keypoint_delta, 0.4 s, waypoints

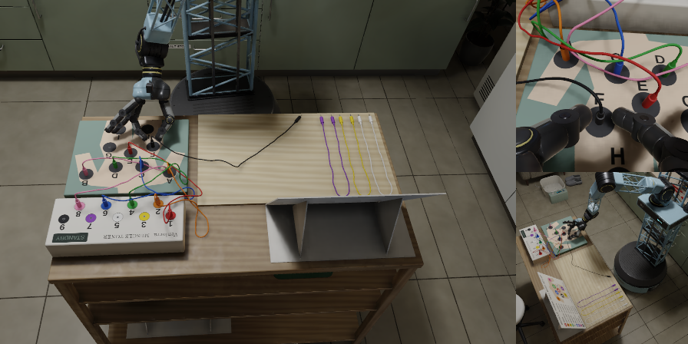R -272 1105 968, 1 67 -74, -100 -3 -4, 21, tips 0 -23 176, 30 124 157, 0 21 178, -30 121 160. Base. Camera 1970, 5 80 60, 100 -6 0

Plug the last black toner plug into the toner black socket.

R519389526504500499495500499t500499500i500500500m500500500r500504496 B500500500
